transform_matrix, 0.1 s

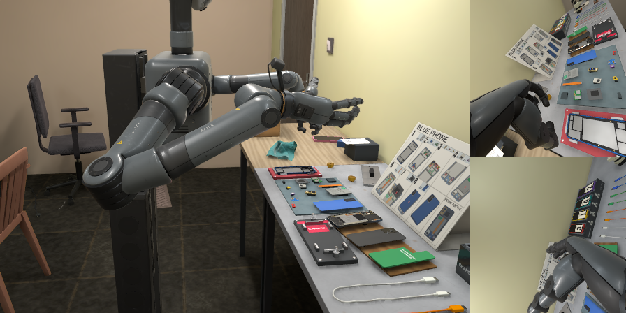R 433 -251 432, 61 77 17, 76 -51 -42, 96, tips 17 -13 122, 29 106 123, 6 107 125, -18 107 121. L 511 380 162, 1 -1 -100, -72 69 -1, 18, tips 18 -23 108, 26 -70 109, 6 -44 75, -13 -40 67. Base. Camera 160 -1278 610, 3 95 -31, 100 -3 1
right matrix: 0.234 0.756 0.612 0.433 -0.386 -0.506 0.772 -0.251 0.893 -0.416 0.173 0.432; gripper: 0.096; thumb: 0.017 -0.013 0.122; index: 0.029 0.106 0.123; middle: 0.006 0.107 0.125; ring: -0.018 0.107 0.121
left matrix: -0.691 -0.723 0.006 0.511 -0.723 0.691 -0.007 0.380 0.001 -0.009 -1.000 0.162; gripper: 0.018; thumb: 0.018 -0.023 0.108; index: 0.026 -0.070 0.109; middle: 0.006 -0.044 0.075; ring: -0.013 -0.040 0.067
base: 0.000 0.000 0.000

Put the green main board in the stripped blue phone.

left matrix: -0.697 -0.717 0.006 0.512 -0.717 0.697 -0.007 0.377 0.001 -0.009 -1.000 0.141; gripper: 0.024; thumb: 0.018 -0.017 0.108; index: 0.027 -0.075 0.109; ring: -0.013 -0.040 0.068
